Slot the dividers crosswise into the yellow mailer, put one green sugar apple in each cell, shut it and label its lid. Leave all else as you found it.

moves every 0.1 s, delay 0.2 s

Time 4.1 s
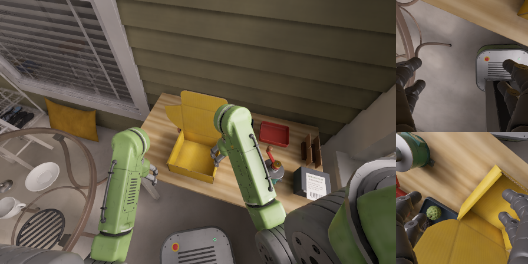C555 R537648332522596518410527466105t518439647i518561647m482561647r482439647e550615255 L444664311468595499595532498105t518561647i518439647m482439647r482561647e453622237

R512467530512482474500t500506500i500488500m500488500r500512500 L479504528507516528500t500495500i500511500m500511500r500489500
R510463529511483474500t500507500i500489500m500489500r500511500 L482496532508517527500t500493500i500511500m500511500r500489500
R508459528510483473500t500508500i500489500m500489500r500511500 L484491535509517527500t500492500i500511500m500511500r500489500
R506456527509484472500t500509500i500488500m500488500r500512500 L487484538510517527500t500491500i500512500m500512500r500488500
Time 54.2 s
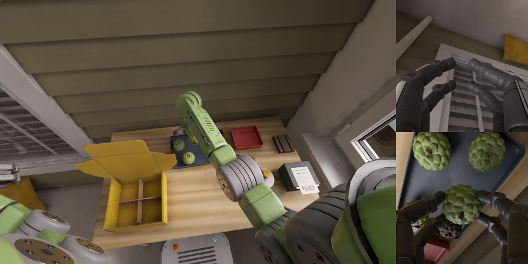C555 R500672362505599509435496576041t518471646i518528646m482529646r482472646e533612288 L337651305488596526410500457016t518515646i518484646m482484647r482516647e409621259

R507465453500485500500e514503466
R509473450499484499500
R511485446499484499500
R512494443499485500500
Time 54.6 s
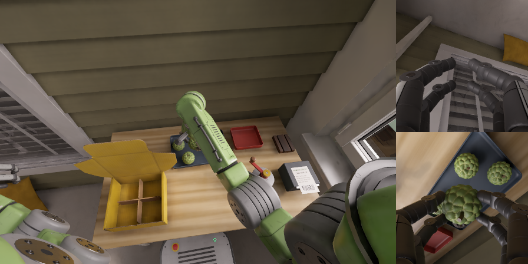C555 R502657344503599511421495561041t518471646i518528646m482529646r482472646e540612273 L337650306488596526410500457016t518515646i518484646m482484647r482516647e409621260

R512502441499485500500
R508505441499484500500
R495505444499483500500
R480503449499482500500
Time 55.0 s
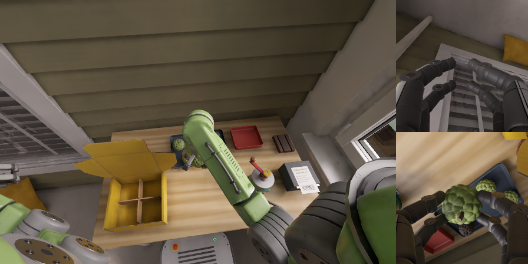C555 R505657319500599512408495540041t518471646i518528646m482529646r482472646e551614255 L337650306487596526410500457016t518515646i518484646m482484647r482516647e409620260

R464500460499483500500
R453498471499485500500
R446496478499487501500
R444495482499487501500
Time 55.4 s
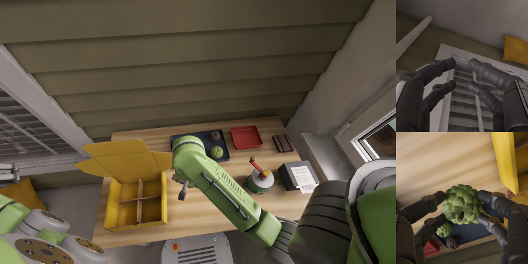C555 R492657305498599512402496521041t518471646i518528646m482529646r482472646e553614253 L337650306487596526410500457016t518515646i518484646m482484647r482516647e408621261

R443497485500488501500
R443500489500489501500
R443504495500490501500
R443508501500491501500
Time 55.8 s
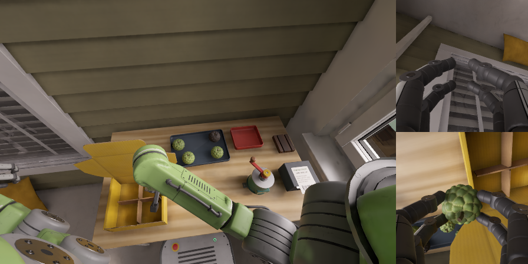C555 R469656300496599511400496504041t518471646i518528646m482529646r482472646e539613260 L337650306487596526410500457016t518515646i518484646m482484647r482516647e409621260

R444513507500492501500
R445516511500494502500
R446517513500494502500
R450515512500495502500
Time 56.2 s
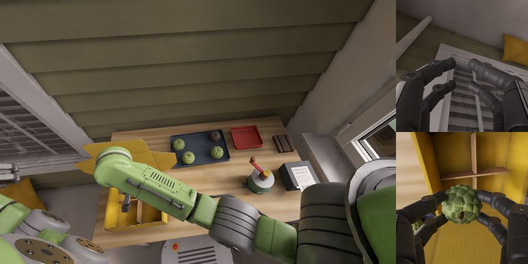C555 R447661302496599510400496494041t518471646i518528646m482529646r482472646e520612267 L337650306487596526410500457016t518515646i518484646m482484647r482516647e409621260

R468509507
R488503502
R500499500501499501500
hold
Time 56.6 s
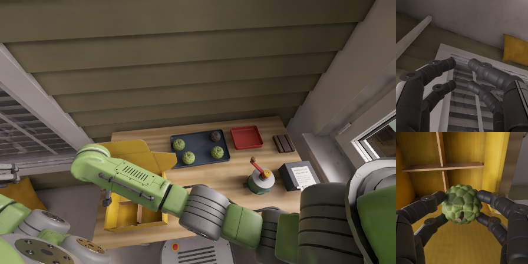C555 R433666305494599510401495489041t518471646i518528646m482529646r482472646e509610271 L337650306488596526410500457016t518515646i518484646m482484647r482516647e410621260

Re498517500
R500500499
Re498514500
hold
